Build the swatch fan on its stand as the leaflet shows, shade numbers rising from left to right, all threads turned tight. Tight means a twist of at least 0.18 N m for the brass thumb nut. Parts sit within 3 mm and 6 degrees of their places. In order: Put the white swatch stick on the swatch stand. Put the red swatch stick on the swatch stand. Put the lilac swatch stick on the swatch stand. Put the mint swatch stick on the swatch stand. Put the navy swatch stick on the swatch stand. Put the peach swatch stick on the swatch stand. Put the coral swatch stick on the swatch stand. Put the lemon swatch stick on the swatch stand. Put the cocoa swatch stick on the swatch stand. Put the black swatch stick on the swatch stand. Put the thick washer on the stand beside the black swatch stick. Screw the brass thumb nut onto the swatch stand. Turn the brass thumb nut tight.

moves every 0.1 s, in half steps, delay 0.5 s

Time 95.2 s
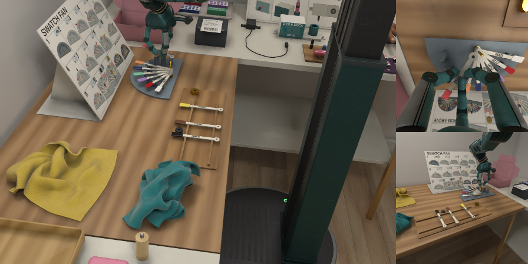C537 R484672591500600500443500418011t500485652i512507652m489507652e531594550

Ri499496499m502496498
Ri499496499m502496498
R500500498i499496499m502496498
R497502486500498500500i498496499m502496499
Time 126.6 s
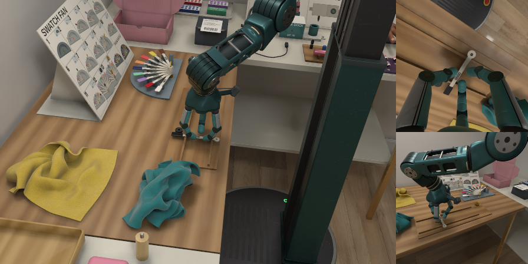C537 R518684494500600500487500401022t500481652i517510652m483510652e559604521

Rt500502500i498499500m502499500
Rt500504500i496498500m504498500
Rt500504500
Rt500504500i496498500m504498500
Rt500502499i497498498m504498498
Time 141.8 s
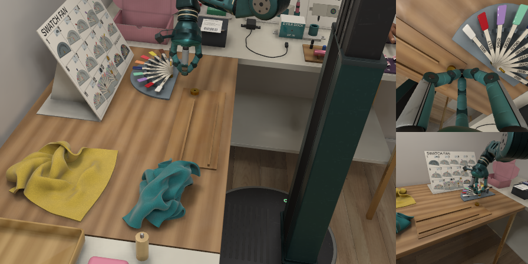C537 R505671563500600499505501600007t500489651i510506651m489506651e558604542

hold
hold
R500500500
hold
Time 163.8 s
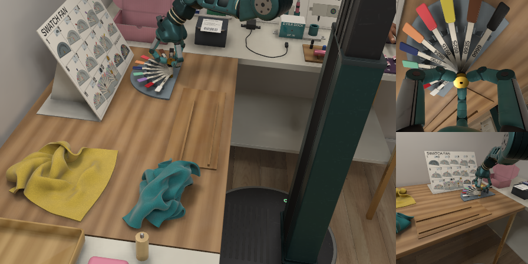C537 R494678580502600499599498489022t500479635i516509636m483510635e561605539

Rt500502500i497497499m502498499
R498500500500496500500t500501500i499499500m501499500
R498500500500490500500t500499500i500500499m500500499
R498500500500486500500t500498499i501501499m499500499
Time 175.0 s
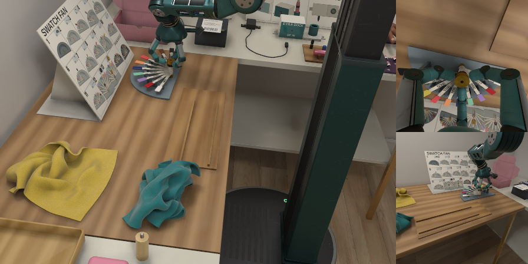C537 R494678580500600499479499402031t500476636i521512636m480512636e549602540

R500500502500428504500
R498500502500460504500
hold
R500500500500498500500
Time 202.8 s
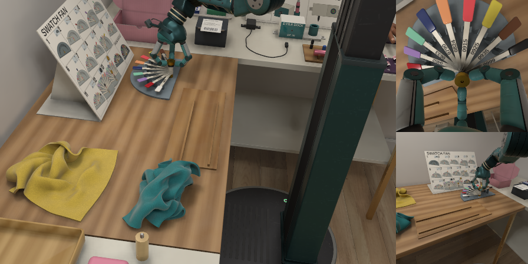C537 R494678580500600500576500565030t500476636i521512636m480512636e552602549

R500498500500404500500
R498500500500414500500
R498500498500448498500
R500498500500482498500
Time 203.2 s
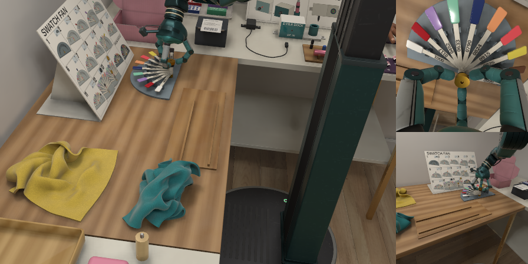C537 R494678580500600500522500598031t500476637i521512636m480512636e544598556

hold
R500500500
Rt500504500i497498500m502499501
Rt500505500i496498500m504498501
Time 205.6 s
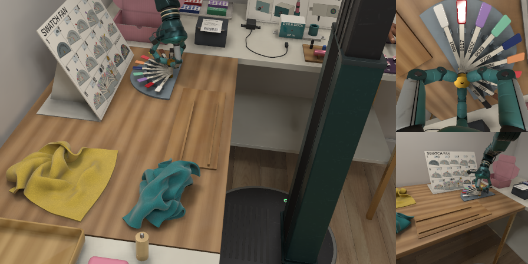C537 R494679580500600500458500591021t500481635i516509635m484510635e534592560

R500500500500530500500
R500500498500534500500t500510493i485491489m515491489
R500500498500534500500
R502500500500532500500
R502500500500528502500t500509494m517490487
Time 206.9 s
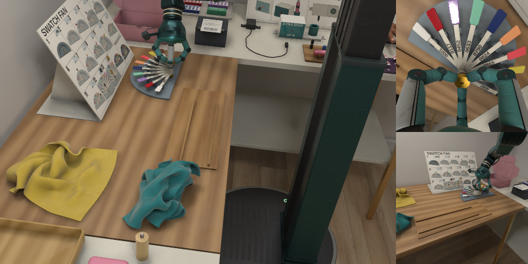C537 R494679580500600500500500600021t500482635i516509635m483510635e540596558

Rt500505497i491495495m509495495
Rt500500501i499500500m501500500
Rt500499500i501500500m499500500
Rt500499500m499501500
Rt500498499i501501499m499501499
Rt500497499i502501499m498501499
Rt500491500i508504500m492504500
Rt500491502i510506501m492505501
R500500500t500493501i507504501
Rt500497501
hold
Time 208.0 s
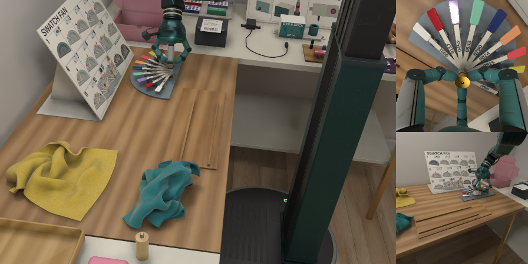C537 R494678580500600500500500600026t500479635i518511636m481511636e540596558

hold
R500486500
R500468500
R504452498502506500500
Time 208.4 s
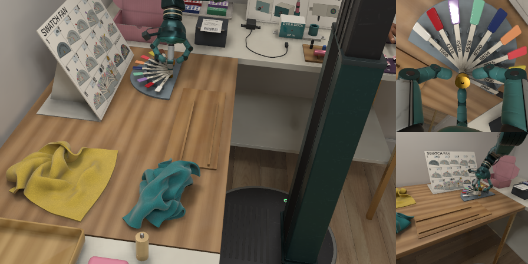C537 R494679580500600500500500600045t500470636i527516636m474515636e540596558

R515444493504514502500
R546460478504524502500
R578478463506532503500
R591484455506532503500
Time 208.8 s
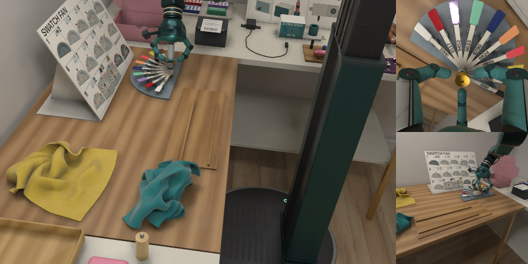C537 R494675580500600500500500600046t500469637i527516636m473516636e542597557

R587480456506530503500
R572478465508524503500
R555478473508518503500
R536484481506512503500
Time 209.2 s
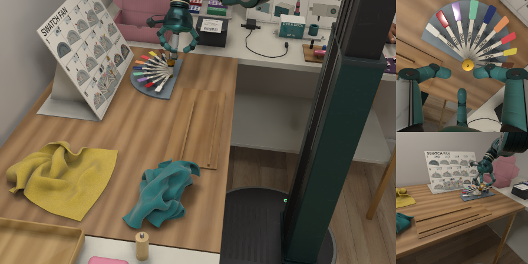C537 R500667577498600503513498599046t500469637i527516636m473516636e550601551

R521490490506508503500
R511496495
hold
hold
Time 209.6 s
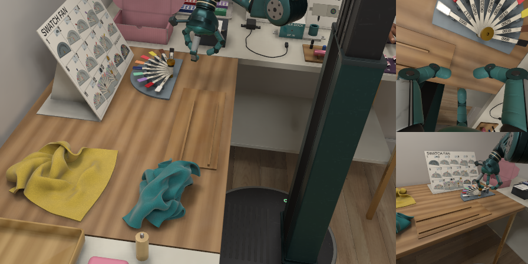C537 R517662569497600509533493594046t500469637i527516636m473516636e569605534

hold
hold
hold
hold
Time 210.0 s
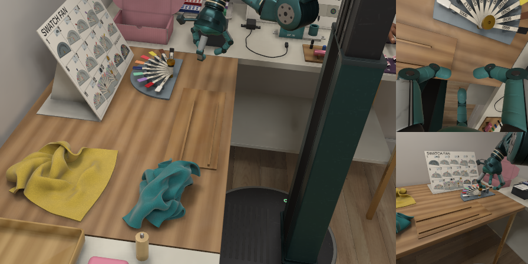C537 R522660567495599512538491592046t500469637i527516636m473516636e575605527

hold
hold
hold
hold
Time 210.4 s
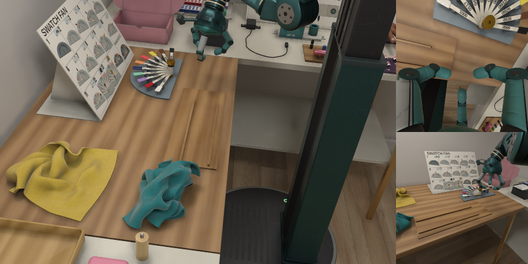C537 R522660567496599512537491592046t500469637i527516636m473516636e575605527

hold
hold
hold
hold
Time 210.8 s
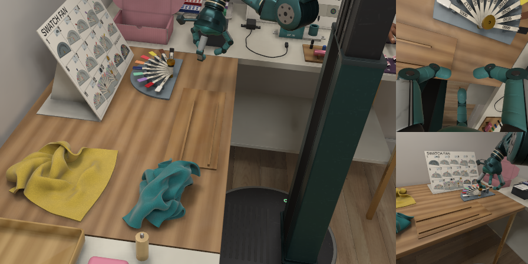C537 R522660567496599512537491592046t500469637i527516636m473516636e575605527

done
